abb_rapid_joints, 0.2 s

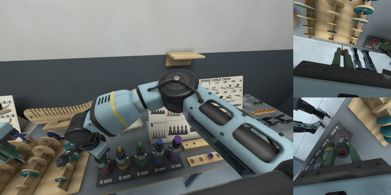R joints 110 -14 -110 84 104 -69 131, 333 147 145, 1 -1 -100, 60 80 0, 41. L joints 120 80 -98 124 99 -99 43, 329 387 274, 0 1 -100, -1 -100 -1, 10. Torso joints 513. Base. Head -10 36. Camera 105 -16 604, 80 -15 -58, -18 -98 0
T_ROB_R: MoveAbsJ [110.0,-14.3,-110.2,84.0,103.7,-69.2,130.8], vmax, fine, tool0;
T_ROB_R: g_MoveTo 40.6;
T_ROB_L: MoveAbsJ [119.7,80.2,-98.1,123.9,99.5,-98.8,43.5], vmax, fine, tool0;
T_ROB_L: g_MoveTo 10.4;
Set_torso [512.8];
Set_base [0.0,0.0,0.0];
Set_head [-10.3,35.5];

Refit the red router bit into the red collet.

T_ROB_R: MoveAbsJ [110.2,-14.0,-110.1,84.4,103.7,-68.6,135.2], vmax, fine, tool0;
T_ROB_R: g_MoveTo 31.7;
T_ROB_L: g_MoveTo 0.0;
Set_base [0.0,0.1,0.0];
